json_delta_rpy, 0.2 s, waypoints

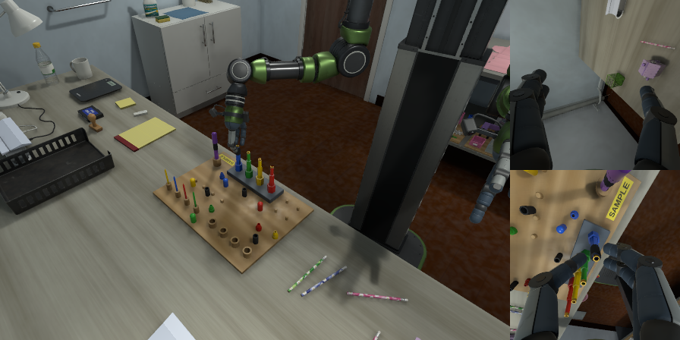R 387 -438 139, -6 -1 -100, -93 -37 6, 23, tips 0 -20 145, 12 20 147, -12 19 146. L 546 222 406, 86 0 -51, -51 0 -86, 126, tips 0 75 145, 12 -74 147, -12 -74 147. Base. Camera 1047 142 775, -60 -46 -65, -60 80 -1

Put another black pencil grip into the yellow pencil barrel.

{"right": {"position": {"x": 2.2, "y": 3.0, "z": 25.3}, "rotation": {"roll": 0.3, "pitch": -0.3, "yaw": 1.5}, "thumb": {"thumb_x": 0.0, "thumb_y": -0.9, "thumb_z": -0.1}, "index": {"index_x": 0.0, "index_y": 0.5, "index_z": -0.1}, "middle": {"middle_x": 0.0, "middle_y": 0.0, "middle_z": -0.3}}, "left": {"position": {"x": 0.1, "y": 0.1, "z": -0.1}}, "base": {"forward": 0.2, "left": 0.0, "turn_left": 0.0}}
